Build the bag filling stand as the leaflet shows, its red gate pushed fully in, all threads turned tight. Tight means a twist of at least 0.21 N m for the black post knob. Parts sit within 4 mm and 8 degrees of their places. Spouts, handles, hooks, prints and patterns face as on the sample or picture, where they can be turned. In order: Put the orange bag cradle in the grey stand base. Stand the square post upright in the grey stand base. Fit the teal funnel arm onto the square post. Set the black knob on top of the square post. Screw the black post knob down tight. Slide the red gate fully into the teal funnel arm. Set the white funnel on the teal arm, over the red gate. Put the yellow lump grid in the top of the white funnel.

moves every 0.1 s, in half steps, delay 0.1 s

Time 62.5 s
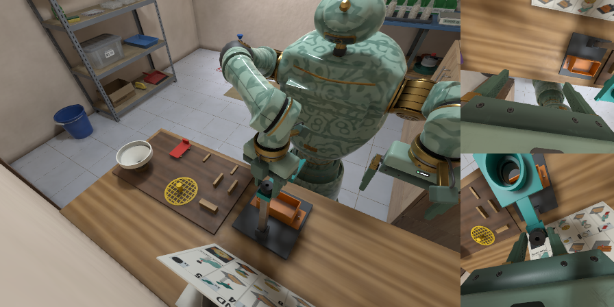C546 R513614328499600497573499431041e499565400 L578608313501600500420501559110e649564323

R500500502500502500480
R500500502
hold
hold
R500498500500506500500
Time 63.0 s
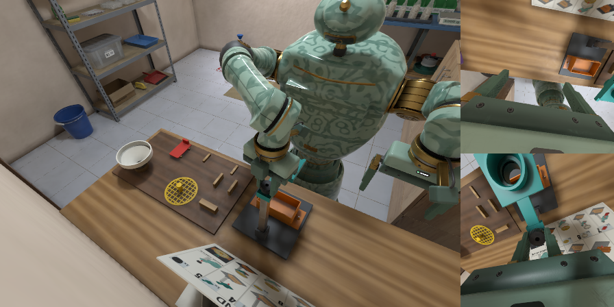C546 R513614328499600497572499431028e499565400 L578608313501600500420501559110e649564323

R500498500500544500500
R500498502500586500500
R500498502498604500500
R500498502498608498500
R500498502500610498500
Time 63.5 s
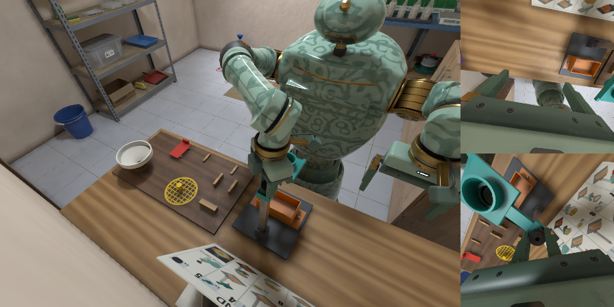C546 R513614328499600497520497402028e499565400 L578608313501600500420501559110e649564323

R500498502500610498500
R500498502500610498500
R500498502500608498500
R502498502500608498500
R502498502500610498500
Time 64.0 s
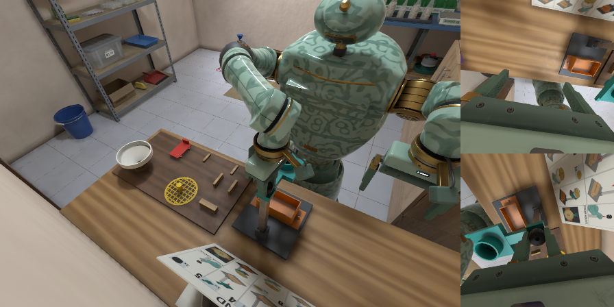C546 R513614327499600497421497439028e499565399 L578608313501600500420501559110e649564323

R502498504500610498500
R502498504500608498500
R502498504500608498500
R502498502500610498500
R502498502500610498500
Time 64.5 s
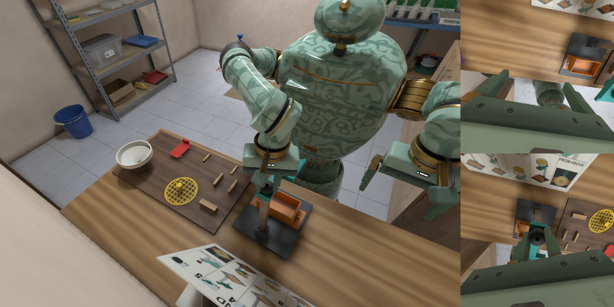C546 R513614327498600498403499524028e499566399 L578608313501600500420501559110e649564323

R502498504498610498500
R502498504498608498500
R502498502498608496500
R502498502498608496500e492510499
R502498502498610498500
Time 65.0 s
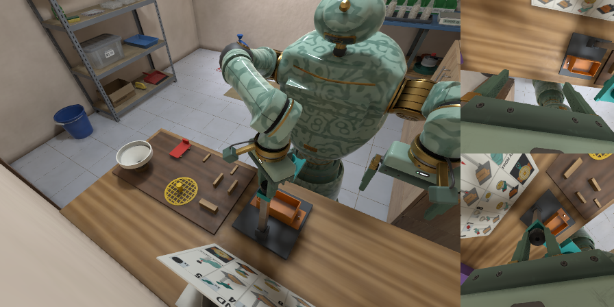C546 R513614328498600498468501595028e499566399 L578608313501600500420501559110e649564323

R502498502498610498500
R502498502498608498500
R502498502498608498500
R502498502498610498500
R502498502498608498500
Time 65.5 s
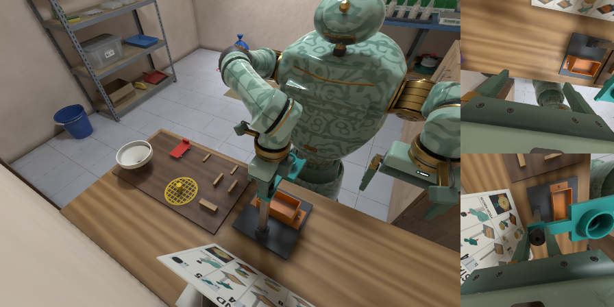C546 R513614328499600498563502578028e498568399 L578608313501600500420501559110e649564323

R500498502498608498500
R500498500498610498500
R500498500498602498500
R500498502498564498500
R500498502498524500500
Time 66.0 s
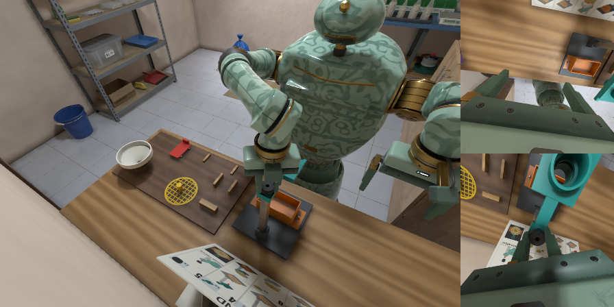C546 R513614328499600498600501495028e498569398 L578608313501600500420501559110e649564323

hold
R500498500500500500500
hold
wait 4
R502496502
hold
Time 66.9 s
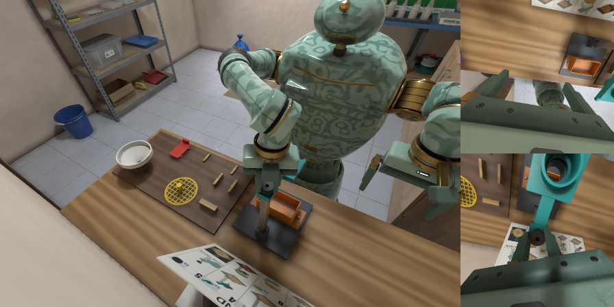C546 R513614328499600498599501490028e497569398 L578608313501600500420501559110e649564323

hold
hold
R500496502500500500513
hold
hold
hold
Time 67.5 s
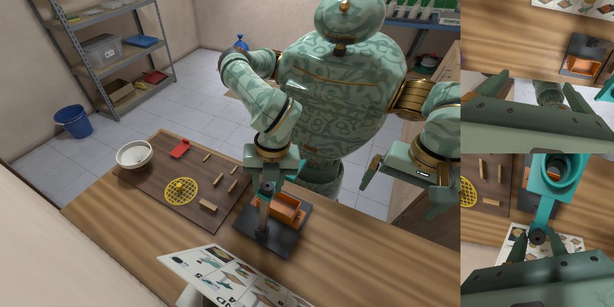C546 R513614328499600498599501490041e498568398 L578608313501600500420501559110e649564323

R500500500500476500500
R500500500500434500500
R500498502500402502500
R500498502500394502500
R502498502500390502500
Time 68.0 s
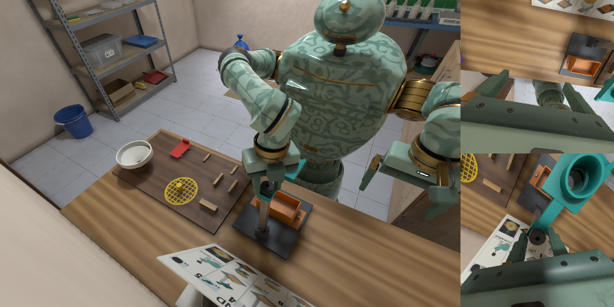C546 R513614328499600498595502531041e498568399 L578608313501600500420501559110e649564323

R500498502500392502500
R500498502502390502500
R500498500502392502500
R502498500500392502500
R500500502500392502500
